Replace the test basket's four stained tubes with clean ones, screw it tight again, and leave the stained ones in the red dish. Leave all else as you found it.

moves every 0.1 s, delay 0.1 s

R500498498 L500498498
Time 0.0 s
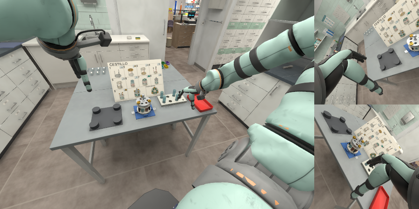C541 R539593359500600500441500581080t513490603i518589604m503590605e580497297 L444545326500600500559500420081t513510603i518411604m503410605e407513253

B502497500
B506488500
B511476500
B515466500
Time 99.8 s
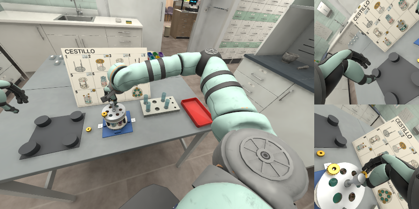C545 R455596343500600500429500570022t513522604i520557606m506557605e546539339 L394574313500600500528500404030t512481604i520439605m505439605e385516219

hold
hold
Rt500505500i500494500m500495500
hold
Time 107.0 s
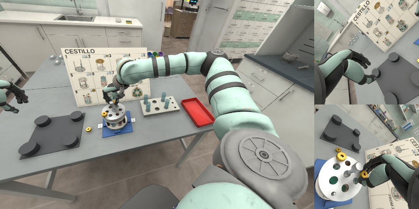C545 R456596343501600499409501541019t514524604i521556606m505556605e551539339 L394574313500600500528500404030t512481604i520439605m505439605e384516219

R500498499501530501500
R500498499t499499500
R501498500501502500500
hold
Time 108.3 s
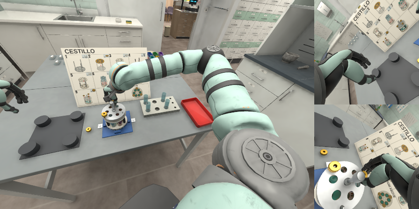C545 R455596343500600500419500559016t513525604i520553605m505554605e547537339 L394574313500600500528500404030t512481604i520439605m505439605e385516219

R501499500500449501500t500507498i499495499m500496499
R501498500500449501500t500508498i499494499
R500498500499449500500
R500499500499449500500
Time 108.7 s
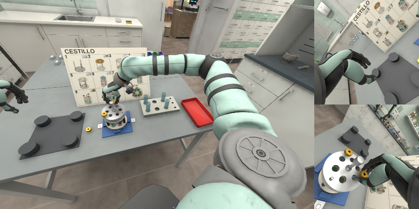C545 R455596344501600501401501488015t513526604i520554605m505554605e550543339 L394574313500600500528500404030t512481604i520439605m505439605e384516219

R500499499499449500500i499494498
R500499499500449500500
R500499499500452500500
R500499499500470500500
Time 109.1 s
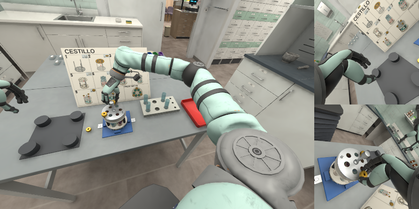C545 R455596344500600500438500422015t513526604i520553605m505554605e536552340 L394574313500600500528500404030t512481604i520439605m505439605e384516219

hold
hold
hold
Rt499506498i499496499m500497499
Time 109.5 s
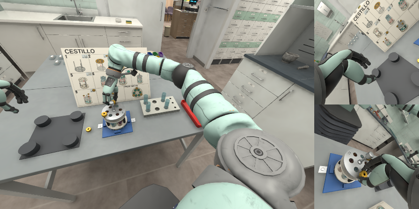C545 R455596344499600500460499408015t514526604i520553605m505554605e529552339 L394574313500600500528500404030t512481604i520439605m505439605e384516219

R501498499500505500500t500502500i500498500m500499500
R501498498500523500500t500499500i500501500m500501500
R501499499500541499500t500499500i500501500m500501500
R502499499500549500500t500499500i500502500m500502500
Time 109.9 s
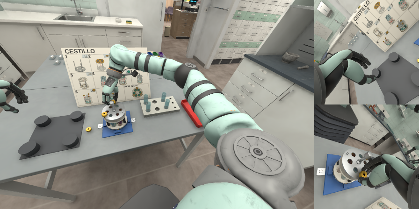C545 R455596344500600500446500416017t513524604i520554606m505554605e534552339 L394574313500600500528500404030t512481604i520439605m505439605e385516219

R502498499500550501500
R501498498500550501500
R500498498500551501500
R500498498500551501500
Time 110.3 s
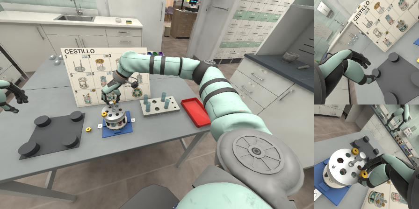C545 R455596344501600500403501475020t513523604i520556606m505556605e549547340 L394574313500600500528500404030t512481604i520439605m505439605e384516219

R500498498500550501500i500501500
R500498498500550500500
R500498499501547500500
R500497499501530501500
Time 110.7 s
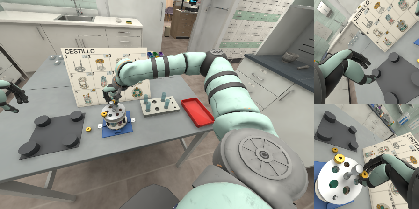C545 R455596343501600499413501549020t513523604i520557606m505556605e549539339 L394574313500600500528500404030t512481604i520439605m505439605e384516219

Rt500499500
R501499499501502500500m500501500
hold
hold
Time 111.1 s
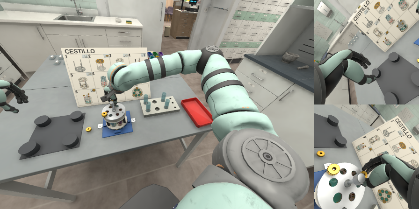C545 R455596343499600500429500571021t513523604i520557606m505556605e545537339 L394574313500600500528500404030t512481604i520439605m505439605e385516219

Rt500502500i500496499m500498500
Rt500504500i500494499m500495500
R501498499500499499500t500504500i500495500
R501498499500495499500t500501500i499500500m500500499
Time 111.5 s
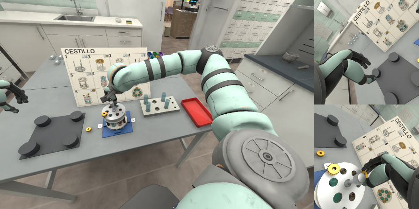C545 R455596343500600500429500570017t513524604i520554605m505555605e545537339 L394574313500600500528500404030t512481604i520439605m505439605e385516219

R501499499500478500500t500505499i499498499m500499499
R501499499500460500500t500509497i499496498m500497498
R502498500500451500500t500509497m500496498
R501498501500449501500
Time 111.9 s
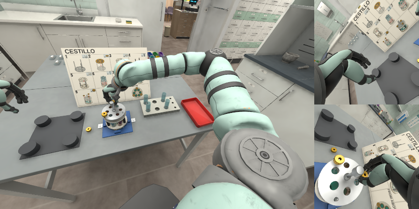C545 R456596343501600500406501535015t513526604i520554605m505555605e549539339 L394574313500600500528500404030t512481604i520439605m505439605e384516219

R500498501499449501500i499494499m500494499
R500498500499449501500
R500498500499449501500t499508498m500495499
R500499500500449501500
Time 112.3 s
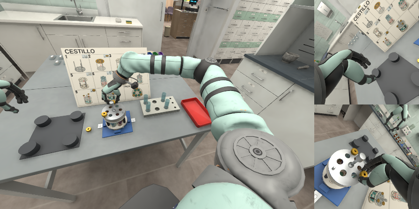C545 R456596344501600500408501460015t514526604i520554605m505554605e548547340 L394574313500600500528500404030t512481604i520439605m505439605e384516219

R500499499500449500500
R500498499500452500500
R499498499500470500500
R500499499500489500500
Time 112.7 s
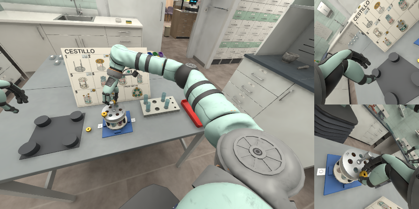C545 R455596344499600500456499410015t514526604i520553605m505554605e532553339 L394574313500600500528500404030t512481604i520439605m505439605e385516219

hold
hold
Rt497505499i500497499m500498499
Rt499503499i500498499m500499499
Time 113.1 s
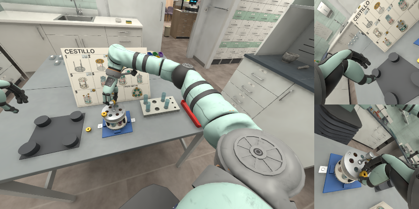C545 R455596344499600500460499408015t514526604i520553605m505554605e529553339 L394574313500600500528500404030t512481604i520439605m505439605e384516219

R500498499500501500500t500501500i500499500m500499500
R500498499500512500500t501500500i500501500m500501500
R501499499500531499500t500499500i500502500m500502500
R502499499500545500500t500499500
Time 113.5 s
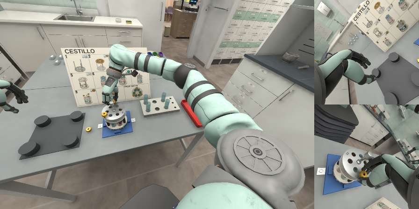C545 R455596344500600500448500415018t514524604i520555605m505555605e531553339 L394574313500600500528500404030t512481604i520439605m505439605e385516219

R502498499501550501500
R502498498500551501500
R501498498500551501500i499500500
R500498498500550501500
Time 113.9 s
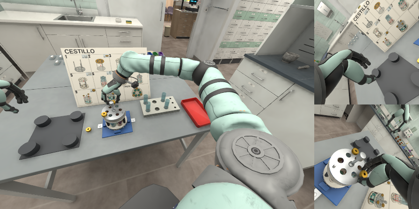C545 R455596344501600500403501474020t514523604i520556605m505556605e547549340 L394574313500600500528500404030t512481604i520439605m505439605e384516219

R500498498500550501500
R500498498500550500500
R500498499500551500500
R500498499501541501500
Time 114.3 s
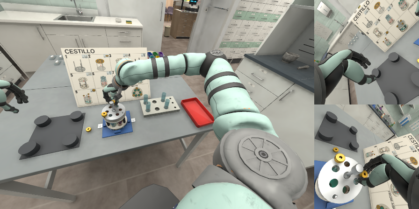C545 R456596343501600499412501548020t514523604i519556605m505556605e550540339 L394574313500600500528500404030t512481604i520439605m505439605e384516219

R500497499502521501500
R500498499501506500500i500501500
Rt499499500
hold
